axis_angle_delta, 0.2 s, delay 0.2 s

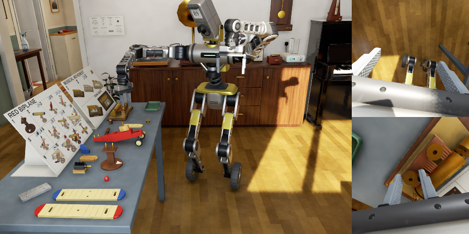R 468 -429 61, 0 0 -100, 94 -35 0, 33. L 512 214 304, 0 0 -100, 0 -100 0, 110. Base. Camera 1874 476 612, -86 -35 -37, -37 93 -3

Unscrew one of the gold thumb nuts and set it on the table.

right position: 0.0 0.0 0.0; rotation: 0.00 0.00 -1.00 55.9
left position: 0.0 0.0 0.0
base: 0.0 0.0 0.0
